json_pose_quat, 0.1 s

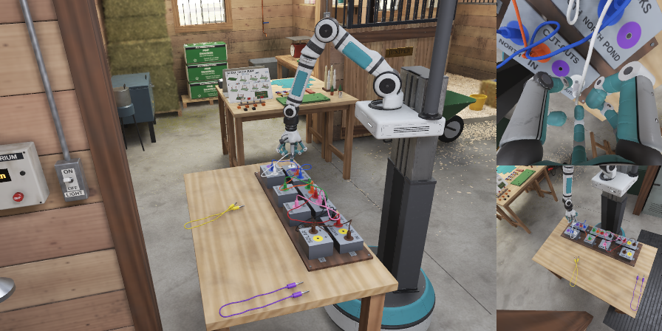R 475 -142 102, 1 0 -100, 1 -100 0, 45, tips 0 -31 147, 26 -8 109, 17 24 146, -18 25 147, -26 -8 108. Base. Camera 694 1640 891, 0 -91 -42, -100 2 -5
{"arm": {"position": [0.475, -0.142, 0.102], "rotation": [0.000, 1.000, 0.007, 0.006], "gripper": 0.045, "thumb": [0.000, -0.031, 0.147], "index": [0.026, -0.008, 0.109], "middle": [0.017, 0.024, 0.146], "ring": [-0.018, 0.025, 0.147], "little": [-0.026, -0.008, 0.108]}, "base": [0.000, 0.000, 0.000]}

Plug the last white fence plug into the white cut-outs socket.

{"arm": {"position": [0.472, -0.141, 0.106], "rotation": [-0.002, 1.000, 0.006, 0.001], "middle": [0.018, 0.024, 0.146], "little": [-0.026, -0.008, 0.109]}}
